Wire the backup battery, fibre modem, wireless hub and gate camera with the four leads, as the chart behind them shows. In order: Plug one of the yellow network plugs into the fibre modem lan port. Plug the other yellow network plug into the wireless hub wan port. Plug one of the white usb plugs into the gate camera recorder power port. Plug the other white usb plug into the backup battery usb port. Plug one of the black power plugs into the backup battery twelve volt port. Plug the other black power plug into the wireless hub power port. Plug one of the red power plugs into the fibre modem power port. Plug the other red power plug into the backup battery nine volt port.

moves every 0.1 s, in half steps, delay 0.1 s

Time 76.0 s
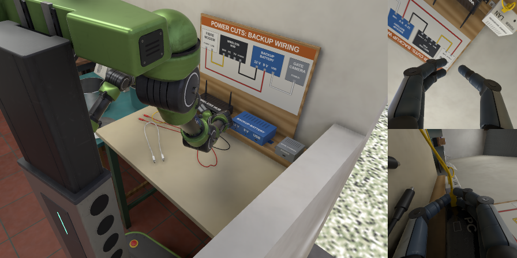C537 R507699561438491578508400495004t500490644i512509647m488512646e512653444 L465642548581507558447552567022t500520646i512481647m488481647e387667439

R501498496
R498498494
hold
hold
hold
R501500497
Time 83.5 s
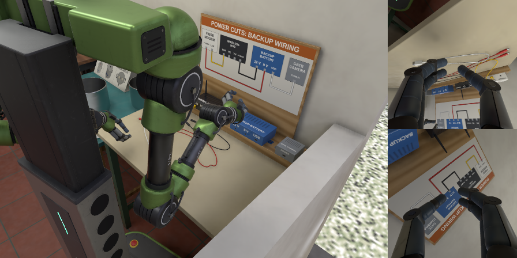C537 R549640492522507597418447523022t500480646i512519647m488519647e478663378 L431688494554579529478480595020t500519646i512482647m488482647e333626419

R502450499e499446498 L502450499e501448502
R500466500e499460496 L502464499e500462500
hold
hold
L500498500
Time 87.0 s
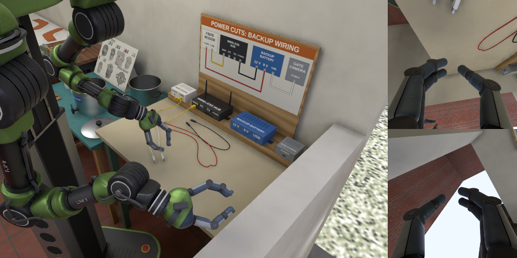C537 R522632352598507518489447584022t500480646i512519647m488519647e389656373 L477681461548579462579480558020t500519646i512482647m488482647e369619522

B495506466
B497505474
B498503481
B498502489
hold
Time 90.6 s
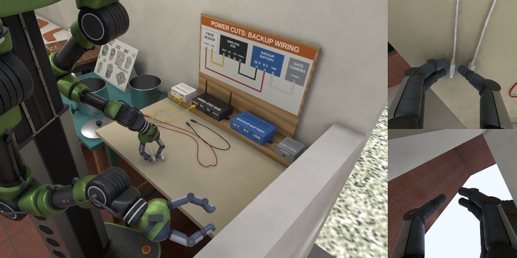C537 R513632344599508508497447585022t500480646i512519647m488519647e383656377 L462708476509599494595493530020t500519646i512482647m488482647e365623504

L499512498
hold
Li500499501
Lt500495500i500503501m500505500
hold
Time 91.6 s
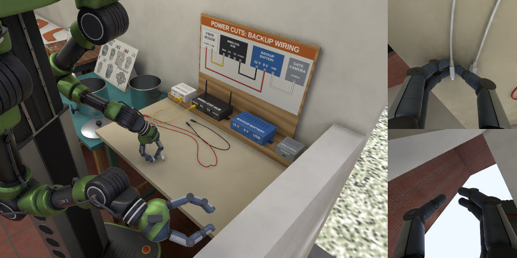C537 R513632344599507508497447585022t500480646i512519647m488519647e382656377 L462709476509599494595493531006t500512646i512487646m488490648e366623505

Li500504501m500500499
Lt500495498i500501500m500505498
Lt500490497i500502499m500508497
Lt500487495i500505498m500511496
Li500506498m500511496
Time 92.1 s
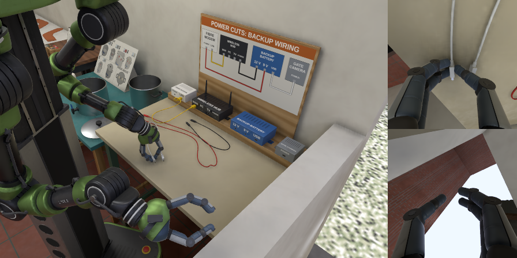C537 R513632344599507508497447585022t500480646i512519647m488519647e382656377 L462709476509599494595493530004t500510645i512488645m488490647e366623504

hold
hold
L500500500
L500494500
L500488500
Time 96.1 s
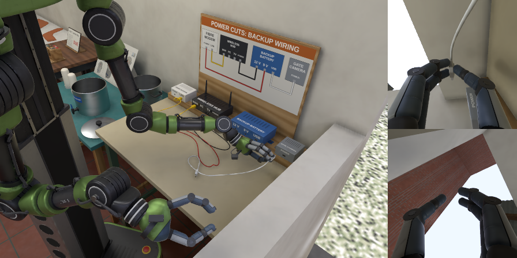C537 R513632344599508508497447585022t500480646i512519647m488519647e382656377 L584687454575493434518598511004t500509645i512487646m488490648e455656479

L534512521476490516500
hold
hold
hold
L498498501
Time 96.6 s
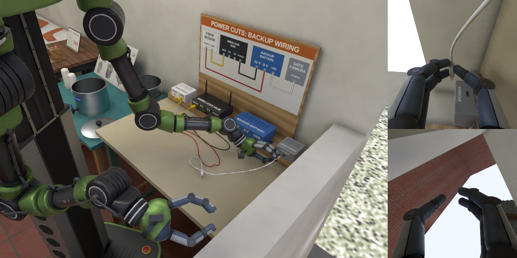C537 R513632344599508508497447585022t500480646i512519647m488519647e382655377 L589689456579492439511599501004t500509645i512487646m488490648e460654480

hold
hold
hold
hold
hold
hold
L496498501
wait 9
L508520506501500497500
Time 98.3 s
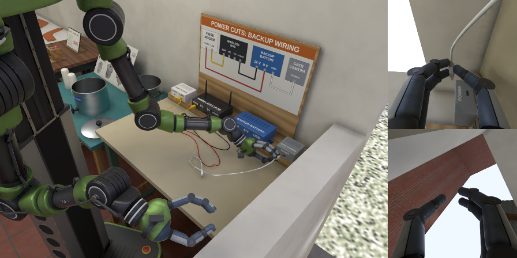C537 R513632344599508508497447585022t500480646i512519647m488519647e382655377 L588689457579492439511599501004t500509645i512487646m488490648e459654480

L517542514503500497500
L523550520505500494500
L521546521
L519532519505500496500
L516522518505498496500
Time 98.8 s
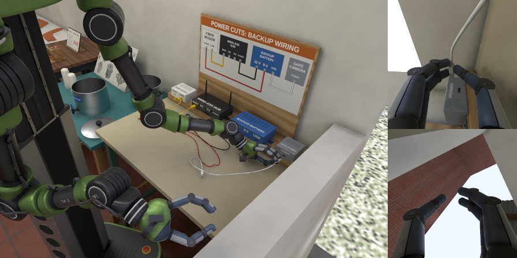C537 R513632344599508508497447585022t500480646i512519647m488519647e382656377 L593697460578491438514599503004t500509645i512487646m488490648e467652482

L513512515
L512506513503500497500
L509502510501500497500
L509500508
hold
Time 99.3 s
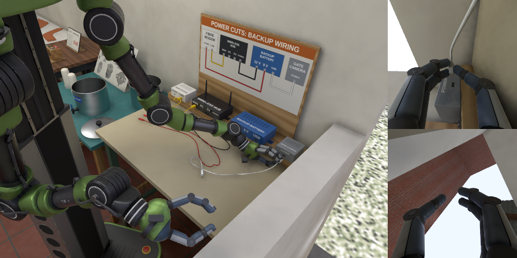C537 R513632344599508508497447585022t500480646i512519647m488519647e382655377 L595699463578491438516599505004t500509645i512487646m488490648e472650483

hold
hold
hold
hold
hold
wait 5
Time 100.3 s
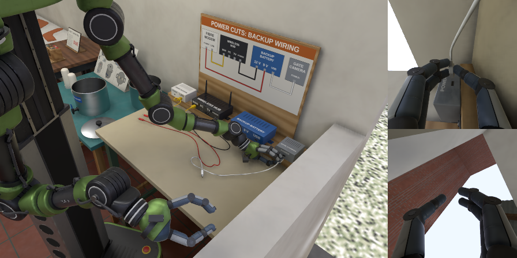C537 R513632344599508508497447585022t500480646i512519647m488519647e382655377 L596699463578491438516599506004t500509645i512487646m488490648e472650483

hold
hold
hold
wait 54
L499498504
L501498508497500499500
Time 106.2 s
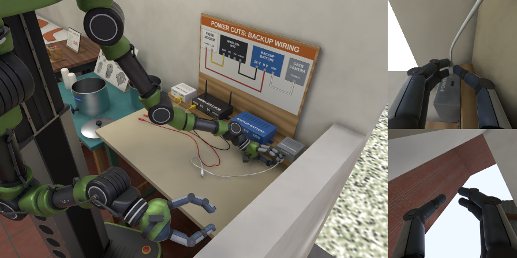C537 R513632344599508508497447585022t500480646i512519647m488519647e382655377 L596699463578491438516599506004t500509645i512487646m488490648e472650483

L499498511
L502498512497498497500
L501498510
L503498510
L503498510
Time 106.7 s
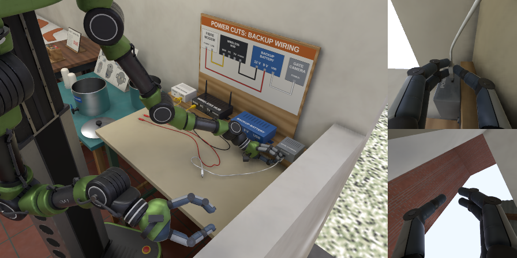C537 R513632344599508508497447585022t500480646i512519647m488519647e382655377 L597699465579490439516599505004t500509645i512487646m488490648e473649484

L505498509
L504500507497500497500
L504500507496500495500
L504500505494502494500
L504500507493502492500
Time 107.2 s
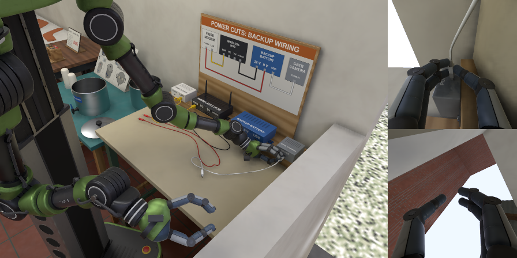C537 R513632344599507508497447585022t500480646i512519647m488519647e382655377 L597699466579489439517599504004t500509645i512487646m488490648e476648485

hold
hold
hold
hold
hold
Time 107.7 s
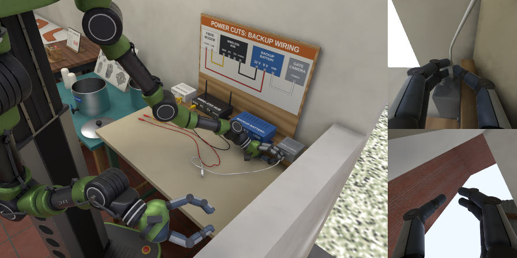C537 R513632344599507508497447585022t500480646i512519647m488519647e382655377 L598699466579489439517599504003t500509645i512487646m488490648e477647485

Lt500484492i500513495m500517492
Lt500475485i500520490m500524487
L502500508494500494500t500474484i500521490m500525487
L506500511
L509498514496500493500
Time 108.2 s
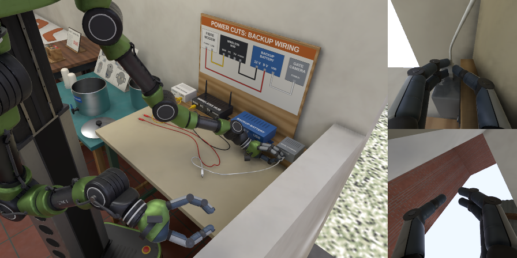C537 R513632344599507508497447585022t500480646i512519647m488519647e382656377 L598699466579490440516599504002t500507644i512487646m488490648e477647485

L511498515
L512498519496498493500
L515498522
L518496524496496495500
L521496525
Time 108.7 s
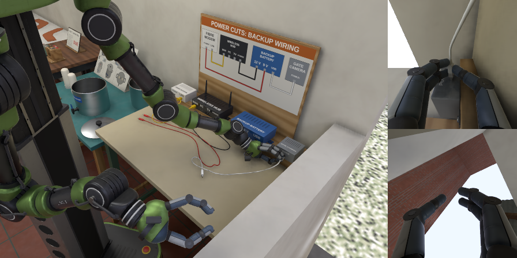C537 R512632343599507508497447585022t500480646i512519647m488519647e382656377 L598700466579491440516599506002t500507644i512487646m488489648e478647485

L519496526
L519496526
hold
hold
L507496517491498492500
L499496509491500490500
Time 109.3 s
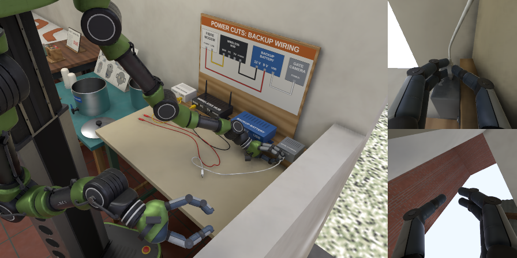C537 R512632343599507508497447585022t500480646i512519647m488519647e382656377 L599700466579491440516599506002t500506643i512486646m488489648e478646485

L495498506
L495498506491500492500
L495498506
hold
hold
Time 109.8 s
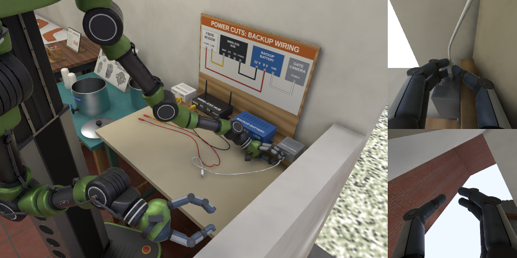C537 R513632344599507509497447585022t500480646i512519647m488519647e383656377 L598699466579489439517598505002t500506643i512486646m488489648e477647485

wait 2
Lt500481489i500518492m500522489
Lt500486493i500514494m500517492
Lt500490496i500511496m500515494
Lt500492497i500509497m500512495
Lt500493497i500507497m500511495
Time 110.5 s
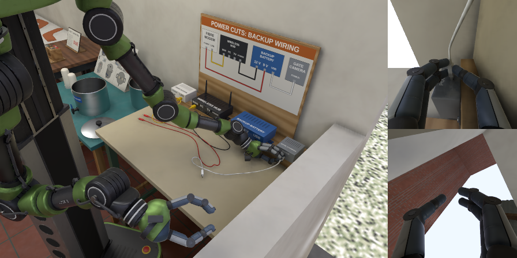C537 R513632344599507508497447585022t500480646i512519647m488519647e382656377 L598699466579489439517598505003t500508644i512486647m488489648e477647485

Lt500494498i500506498m500510496
Lt500495498i500505498m500509496
Lt500496498m500509497
Lt500496498m500508497
L495500504i500504498
Lt500496499
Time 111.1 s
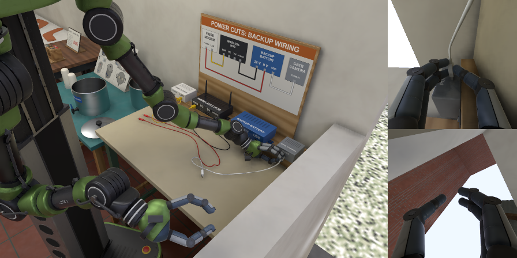C537 R513632344599507508497447585022t500480646i512519647m488519647e382656377 L598699466579489439517598504004t500509645i512486647m488489648e477647485

Li500504499m500507497
Lt500490496i500509497m500512495
L495500504492502494500t500480490i500516494m500520491
L498500507t500474483i500522489m500526486
L501500510494500495500
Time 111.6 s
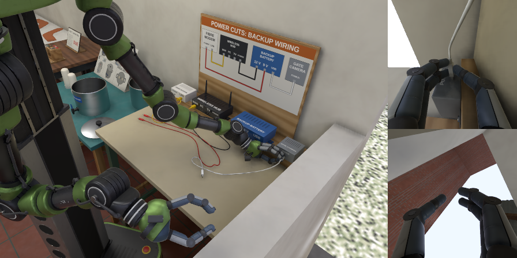C537 R513632344599507508497447585022t500480646i512519647m488519647e383656377 L598699466579488439517598504003t500508645i512486646m488490648e477647485

L504500513t500475484i500522489
L507500515496498495500
L510498518
L513498521496498495500
L516498524496496495500
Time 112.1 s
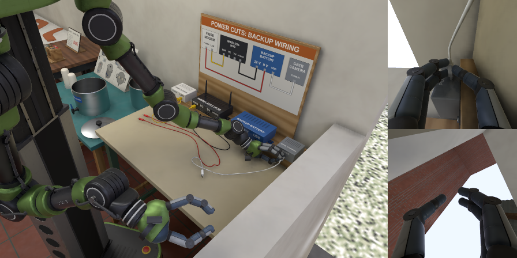C537 R512632343599507508497447585022t500480646i512519647m488519647e382656377 L599699466579490439516599505002t500506643i512486646m488489648e478646485

L519498526
L519496527
hold
hold
hold
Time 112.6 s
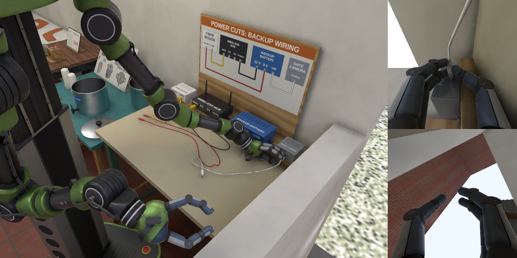C537 R512632343599507508497447585022t500480646i512519647m488519647e382656377 L599699466579490440516598506002t500506643i512485647m488489648e479646485

L505496517494498495500
L497496509495500497500
L493496504495502497500
L491498505
L491498505
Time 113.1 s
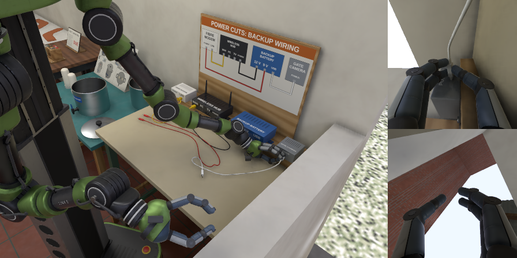C537 R514632344599508509497447585022t500480646i512519647m488519647e383656377 L599699466578490439516599505002t500506643i512485646m488489648e477647485

L491498505
hold
hold
L497498505
L500498506
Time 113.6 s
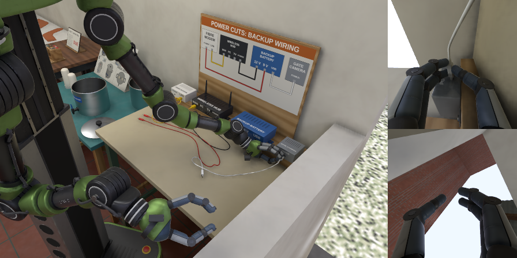C537 R513632344599508509497447585022t500480646i512519647m488519647e382655377 L598699466578490439517599504002t500506643i512485646m488489648e476648485

hold
hold
hold
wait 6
L496498499t500479488i500522491m500524488
L494498495t500483491i500518493m500521490
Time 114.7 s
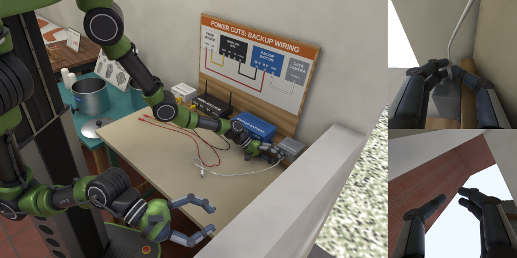C537 R513632344599508508497447585022t500480646i512519647m488519647e382656377 L598699466578490439517599504002t500506643i512485646m488489648e476647485

L496498493t500485493i500516494m500519492
L499498492t500487494i500514495m500517493
Lt500489495i500513495m500516493
L501498496i500512496m500515494
Lt500490496i500511496m500514494
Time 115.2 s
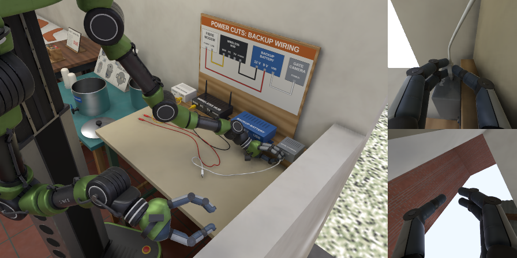C537 R513632344599508508497447585022t500480646i512519647m488519647e382655377 L598699466579490439517599504003t500507644i512485647m488489648e476648485

Lt500490496
Lt500491496i500510496m500513494
hold
hold
Lt500491496i500509497m500512495
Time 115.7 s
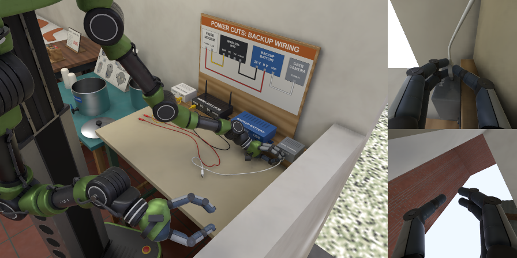C537 R513632344599508508497447585022t500480646i512519647m488519647e382655377 L599699466579490439517599504003t500508644i512485647m488489648e477647485

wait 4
L498500501
L501500502
L502498506
L504498505
L504498507
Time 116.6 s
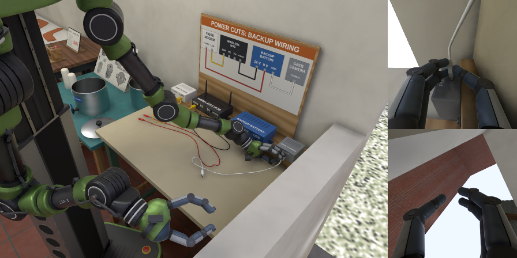C537 R513632344599507508497447585022t500480646i512519647m488519647e382655377 L599699466579490439516599504003t500508644i512485647m488489648e477647485

L505498509
L505498509
hold
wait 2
L505498509t500489495i500512496m500514494
L507498510t500482490i500518492m500520490
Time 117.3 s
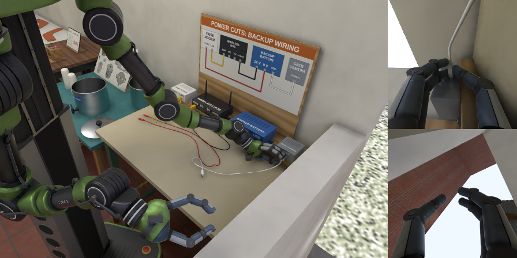C537 R513632344599507508497447585022t500480646i512519647m488519647e382656377 L599699466579490439516599505004t500507644i512485647m488489648e478646485

L509498514499498496500t500479488i500521491m500523489
L511498515499498498500t500479488
L512496517i500520491m500523489
L515496520
L518496524497496499500
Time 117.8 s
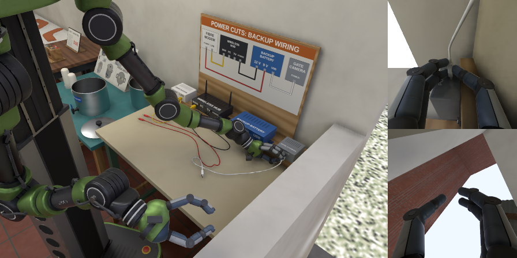C537 R513632343599507508497447585022t500480646i512519647m488519647e382656377 L600699466579491439516599506002t500507643i512485647m488489648e479646486

L519496526499496498500
L521496527
L524496530499496498500
hold
L521494527
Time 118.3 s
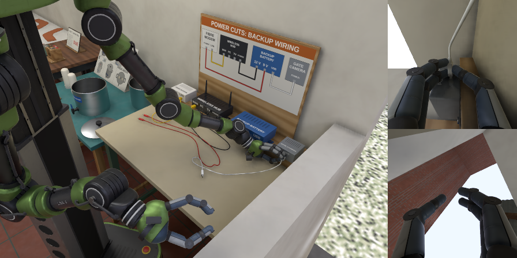C537 R512632343599507508497447585022t500480646i512519647m488519647e382656377 L600700467579492439515599507003t500506643i512485647m488489648e481645486

hold
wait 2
L512494519497496499500
L506494511497498499500
L500494506
L497494503497500499500
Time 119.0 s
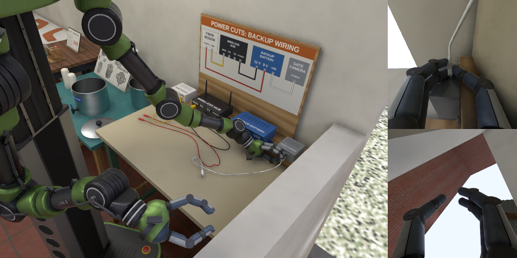C537 R513632344599507509497447585022t500480646i512519647m488519647e383656377 L600700467579492439515599507003t500506643i512485647m488489648e480646486

hold
L497494505
hold
hold
hold
hold
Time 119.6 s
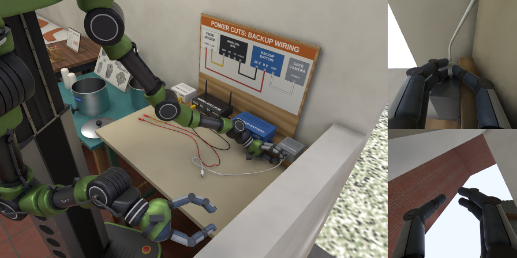C537 R513632344599508509497447585022t500480646i512519647m488519647e382655377 L600700467579492439515599506003t500507644i512485647m488489648e478646486

L500494506t500483491i500517493m500520491
L498496507t500486493i500515494m500517492
L499496509t500488494i500513495m500515493
L499496511497498499500t500490495i500511496m500514494
L497496511t500490496i500510496m500513495
L498496513t500491497i500509497m500512495
L498496513t500491497
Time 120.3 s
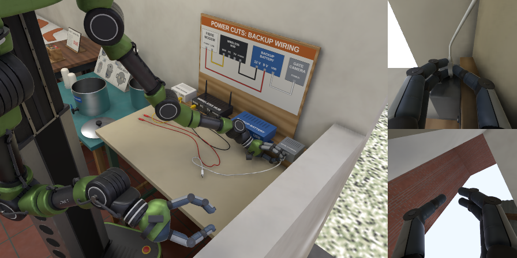C537 R513632344599508508497447585022t500480646i512519647m488519647e382655377 L600699467578491439515599505004t500508644i512485647m488489648e479646486

L500496513t500492496i500508497m500511495
L502496512
hold
Lt500492497i500507498m500510496
hold
hold
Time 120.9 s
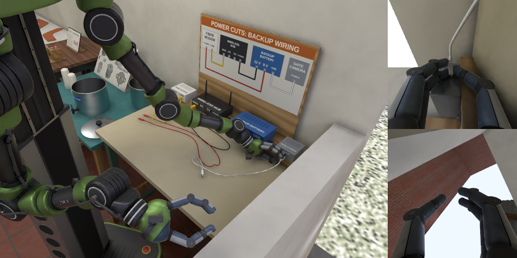C537 R513632344599508508497447585022t500480646i512519647m488519647e382655377 L600699468578491439515599505005t500509645i512485647m488489648e479646486

L494496502t500490495i500508497m500511495
L489496493t500489495
L483492486
L477488482499500498500t500490495
L469480474
L468470466499502498500
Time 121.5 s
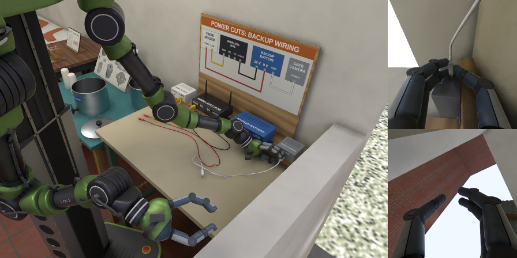C537 R514632345599508509497447585022t500480646i512519647m488519647e382655377 L598699466579491439515599505004t500508644i512485647m488489648e473649484

L475460447499514504500
L486450429501528510500
L493438412504542520500
L494430408508550527500
L491426419515552535500
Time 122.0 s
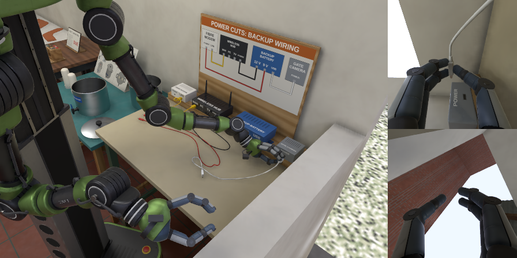C537 R513632344599508508497447585022t500480646i512519647m488519647e382655377 L594690453569497427509599504004t500508644i512485647m488489648e472650482

L489428438523550541500
L486434469532544547500
L484444495539536551500
L480462517544524553500
L476480529550516553500
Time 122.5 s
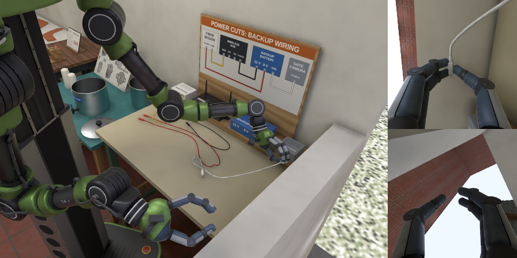C537 R513632344599508508497447585022t500480646i512519647m488519647e382655377 L591678443540529413483596523004t500508644i512485647m488489648e487642481

L469502535555508554500
L461518535556500551500
L454536534559496548500
L446550528562492543500
L442558523563490539500
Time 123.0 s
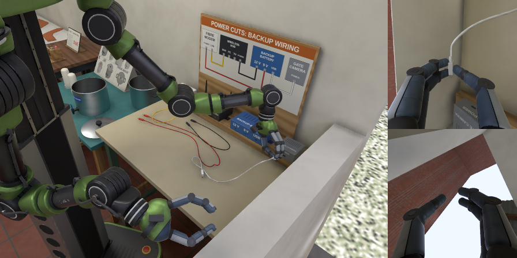C537 R513632344599508508497447585022t500480646i512519647m488519647e382655377 L584682450520570431453569556004t500508644i512485647m488489648e494636477

L452550515550492526500
L470530510530496516500
hold
hold
Lt500489495i500507498m500511496
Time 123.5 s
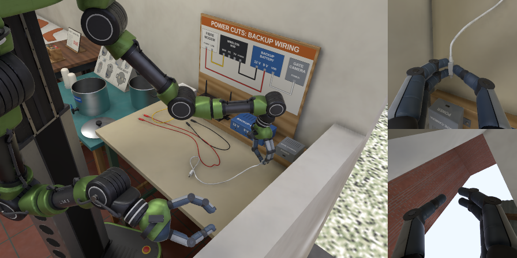C537 R513632344599508508497447585022t500480646i512519647m488519647e382655377 L577690453511587452442545568004t500508644i512485647m488489648e494636473

hold
hold
L494504502510508499500
L491510505520518496500
L485520507532526496500
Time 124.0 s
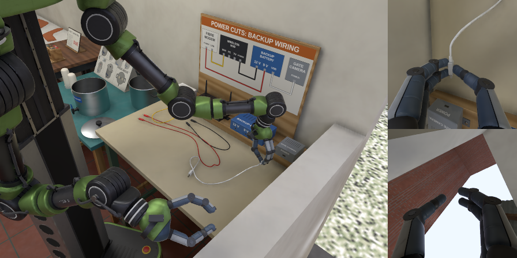C537 R513632344599508508497447585022t500480646i512519647m488519647e382655377 L576691454509589456445542573004t500508644i512485647m488489648e494636472

L482528510541532497500
L476534512549532497500
L473538515554532498500
L470542518556530497500
L469544520555528495500
